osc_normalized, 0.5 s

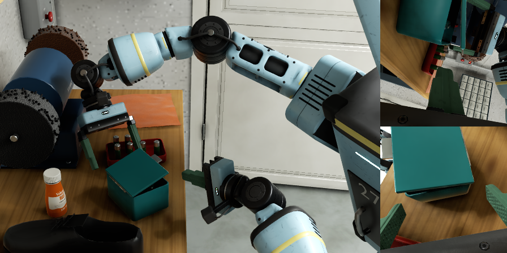R 521 -472 81, -8 61 -79, 99 14 1, 110. L 407 -321 87, 32 -92 -21, 6 -20 98, 0. Camera 854 516 758, -41 -76 -50, -89 46 2

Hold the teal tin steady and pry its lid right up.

[-0.027, 0.040, -0.083, 0.100, 0.014, 0.005, -1.00, -0.001, 0.000, 0.000, 0.000, 0.000, 0.000, 0.99]
